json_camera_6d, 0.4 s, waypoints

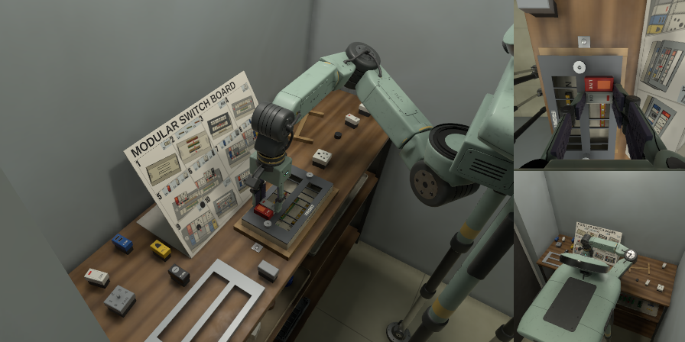R 29 76 930, -1 72 69, -82 -40 41, 44. Base. Camera 1566, 1 -73 -69
{"arm": {"position": [0.029, 0.076, 0.930], "rotation": [-0.572, 0.560, -0.599, -0.820, -0.404, 0.406], "gripper": 0.044}, "base": [0.000, 0.000, 0.000]}

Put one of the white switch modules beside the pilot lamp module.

{"arm": {"position": [0.029, 0.075, 0.930], "rotation": [-0.572, 0.560, -0.599, -0.820, -0.404, 0.406], "gripper": 0.059}, "base": [0.000, 0.000, 0.000]}
